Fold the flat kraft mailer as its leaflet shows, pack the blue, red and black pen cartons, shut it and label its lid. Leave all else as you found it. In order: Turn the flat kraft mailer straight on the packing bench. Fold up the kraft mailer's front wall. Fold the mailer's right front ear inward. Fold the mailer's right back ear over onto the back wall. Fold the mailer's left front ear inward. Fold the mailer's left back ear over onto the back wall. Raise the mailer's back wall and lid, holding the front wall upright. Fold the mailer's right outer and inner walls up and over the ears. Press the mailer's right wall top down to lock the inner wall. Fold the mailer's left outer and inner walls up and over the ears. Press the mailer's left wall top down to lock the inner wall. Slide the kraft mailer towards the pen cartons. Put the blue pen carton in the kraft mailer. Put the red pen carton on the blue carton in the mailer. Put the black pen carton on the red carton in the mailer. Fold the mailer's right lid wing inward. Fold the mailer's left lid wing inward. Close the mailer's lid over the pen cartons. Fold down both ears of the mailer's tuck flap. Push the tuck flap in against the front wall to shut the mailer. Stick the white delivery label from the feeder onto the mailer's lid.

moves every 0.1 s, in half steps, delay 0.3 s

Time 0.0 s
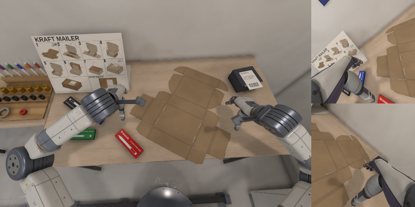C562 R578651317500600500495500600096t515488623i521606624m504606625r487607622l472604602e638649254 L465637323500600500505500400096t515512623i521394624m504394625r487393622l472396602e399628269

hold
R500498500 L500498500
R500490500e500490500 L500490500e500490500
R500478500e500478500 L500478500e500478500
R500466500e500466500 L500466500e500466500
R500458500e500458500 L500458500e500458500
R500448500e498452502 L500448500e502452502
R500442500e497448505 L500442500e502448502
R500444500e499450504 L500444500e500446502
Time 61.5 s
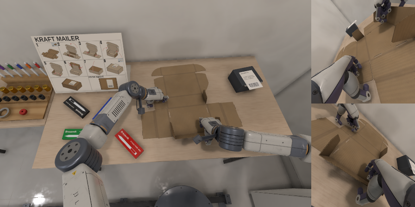C562 R552679303501599486488514598034t515513609i515581610m506543574r490540566l478539560e637627271 L499685347509599503406510467034t515487609i515419610m506457574r490460566l479461560e442619268

R500516504 L502504500500500498500t500500501
R500514500
Ri499504503
Ri499505504
hold
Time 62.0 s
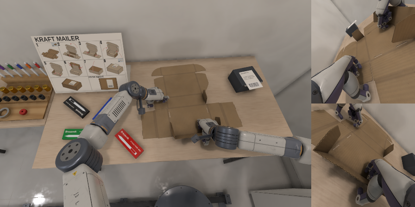C562 R552685305501599484488516598032t515513609i516577608m506543574r490540566l478539560e636629270 L500685347510599504406510467034t515487609i515419610m506457574r490460566l479461560e443619268

R500512500488500499500t501506497i501495500 L504506502
R499512506476500495500 L511506505
R499510510466500494500i501494500 L517506506
R499510510464498496500t500498501 L518506504e507496509
R499510508464498496500t500504499i500498500m500500499r500500499l501500499 L512504501
R499512508464498496500m500500498r500500498l501500498 L510504501t500499500
R499514506466498496500t501508498i500499500m500500497 L508504503
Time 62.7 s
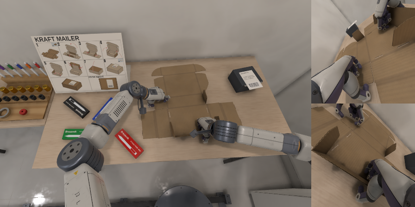C562 R552685306503597475489526596025t516518607i517572606m506543574r490540566l478539560e634628272 L501685348510599504406510467034t515487609i515419610m506457574r490460566l479461560e444619268

R500516504470498496500r500501498l500501498 L508500503t501498499
R500518500476498497500t501504500m500500498 L508494503t502497499
Rt500503500i499502503 L508488503
Rt500505499i499502503m500500499r500500498l500500499 L510482501t502496499
Rt500506498i499501503m500500498r500500497l500500498 L512480501
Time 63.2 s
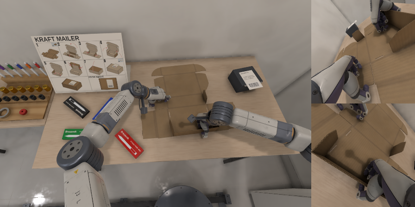C562 R552683308505588454490547588015t517524605i518564603m506543571r490540564l479539558e629626277 L502684348509599504406510467036t514489610i515419610m506457574r490460566l479461560e444618269

Ri500500503m500500497 L512480501t502496498
Rt500503499i499501503m500500497r500500497l501501498 L514478504
R501520494t500501499i499503503m500500497r500501498l500501498 L518476504t503495498
Rm500501499 L522474505
Rt500500499i499504503m500501501r500501501 L528474503t503496498
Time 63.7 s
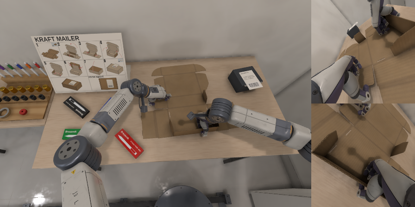C562 R552683308505587451490550586011t517527606i518562604m506543569r490541561l478540555e628626277 L502680348510599504406510467035t514488610i515419610m506457574r490460566l479461560e443616269

Ri499505503m500500502r500500502l501499501 L536474504
Rt500500499m500500503r500499503l501499502 L542478505
Rm500500503l501499503 L546484506
Rm500500503r500499502 L552492506t503498501
Rr500500502l500500502 L556502507t503499501
